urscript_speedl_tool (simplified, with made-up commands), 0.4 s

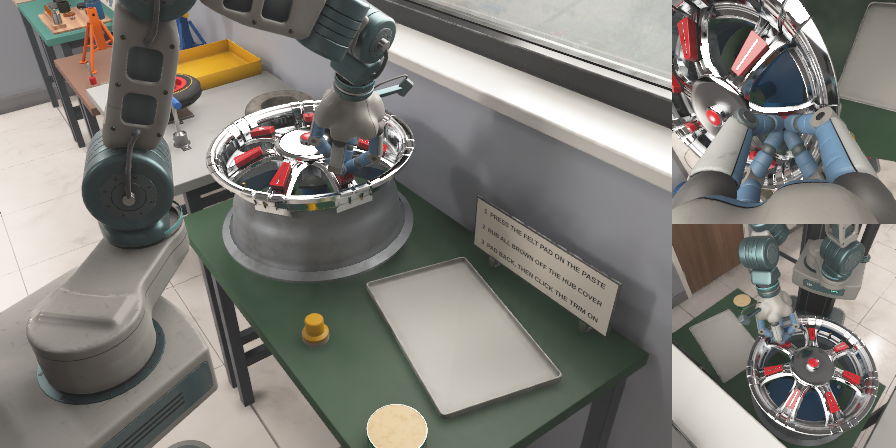R -23 523 916, -15 95 29, -31 23 -92, 4, tips 0 -12 155, 13 0 155, 0 12 155, -12 0 155. Base. Camera 747, -4 58 82, 100 7 0

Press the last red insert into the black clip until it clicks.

speedl(in_tool([-0.001, 0.001, 0.032, -0.01, 0.00, 0.00]), a=5)
rq_move(232)
set_thumb([0.000, -0.013, 0.006])
set_index([0.007, 0.000, 0.007])
set_middle([0.000, 0.009, 0.005])
set_ring([-0.011, 0.000, 0.006])
set_base([0.000, 0.000, 0.000])
